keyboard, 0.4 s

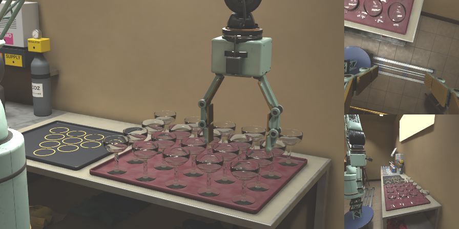R 158 412 1251, 0 100 -1, 91 -1 -42, 136. Base. Camera 1459, 0 27 96, 100 -1 0

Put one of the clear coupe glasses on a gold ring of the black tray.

> a23 f4 w94 x30
